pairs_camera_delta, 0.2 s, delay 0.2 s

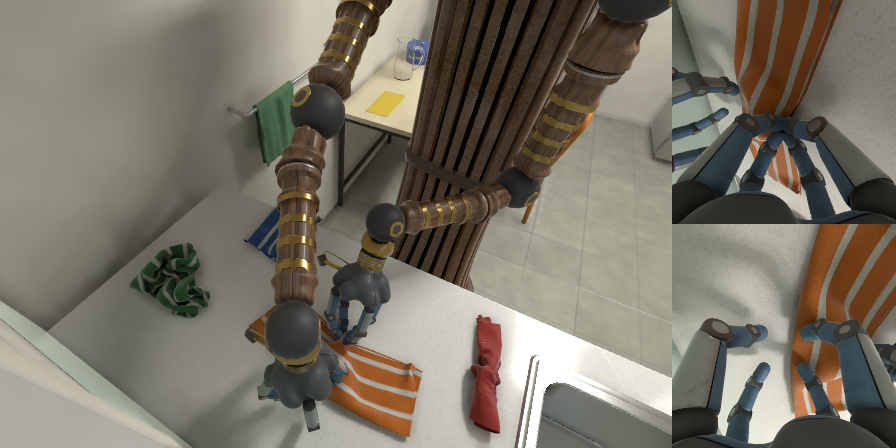R -62 341 702, 0 66 75, 96 -20 17, 70, tips 0 -45 179, 45 0 179, 0 44 179, -45 0 179. L 20 255 787, -30 92 27, -33 -36 87, 3, tips 0 9 179, 12 1 178, -2 -14 177, -10 -3 179. Camera 1701, 0 -67 -75

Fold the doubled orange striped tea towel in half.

R: position x=+2 y=+9 z=+8 rotation rx=-0.1 ry=+0.0 rz=+0.0 grip=+1 thumb thumb_x=+0 thumb_y=+0 thumb_z=+0 index index_x=+0 index_y=+0 index_z=+0 middle middle_x=+0 middle_y=+0 middle_z=+0 ring ring_x=+1 ring_y=+0 ring_z=+0 | L: position x=+0 y=+0 z=+0 grip=-3 thumb thumb_x=+0 thumb_y=-16 thumb_z=-10 index index_x=-20 index_y=+0 index_z=-13 middle middle_x=+2 middle_y=+20 middle_z=-12 ring ring_x=+22 ring_y=+3 ring_z=-15
